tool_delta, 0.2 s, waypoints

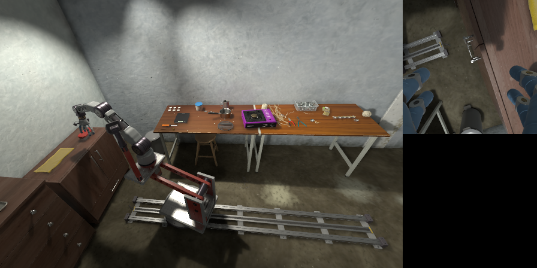R -1219 974 1343, -8 98 -18, -90 1 43, 109, tips 19 -63 147, 18 63 147, -18 63 147, -18 -63 146. Base. Camera 1213, -5 63 78, 100 8 0

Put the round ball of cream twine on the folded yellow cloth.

R500500500500500500501i500501500m500500500r500500500 B441482462
